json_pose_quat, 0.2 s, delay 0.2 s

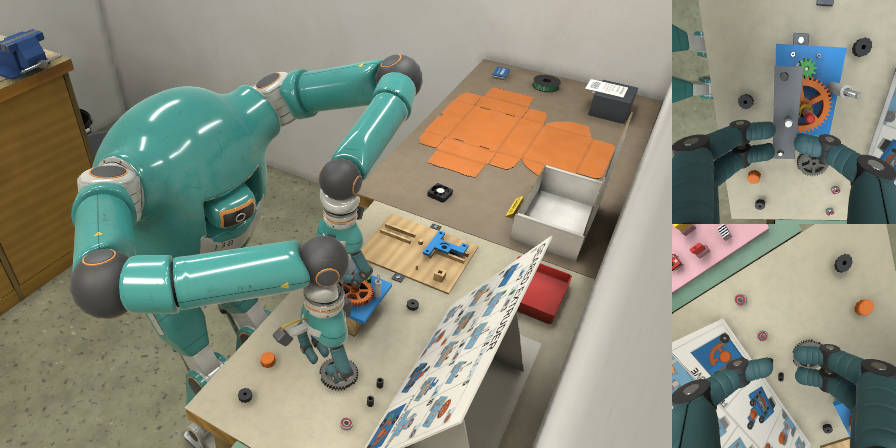R 558 -208 979, 0 0 -100, -95 32 0, 19, tips 0 -19 130, 12 17 130, -12 18 130. L 445 -15 960, 2 0 -100, 99 10 2, 17, tips 0 18 130, 12 -16 131, -12 -16 131. Base. Camera 937 -683 1783, -46 62 -64, 80 61 1
{"right": {"position": [0.558, -0.208, 0.979], "rotation": [0.001, -0.584, 0.811, -0.001], "gripper": 0.019, "thumb": [0.000, -0.019, 0.130], "index": [0.012, 0.017, 0.130], "middle": [-0.012, 0.018, 0.130]}, "left": {"position": [0.445, -0.015, 0.960], "rotation": [0.007, 0.670, 0.743, 0.004], "gripper": 0.017, "thumb": [0.000, 0.018, 0.130], "index": [0.012, -0.016, 0.131], "middle": [-0.012, -0.016, 0.131]}, "base": [0.000, 0.000, 0.000]}

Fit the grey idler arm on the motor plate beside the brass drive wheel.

{"right": {"position": [0.558, -0.207, 0.979], "middle": [-0.012, 0.017, 0.130]}, "left": {"position": [0.445, -0.014, 0.938], "gripper": 0.002, "thumb": [0.000, 0.012, 0.126], "index": [0.012, -0.012, 0.129], "middle": [-0.012, -0.010, 0.128]}}
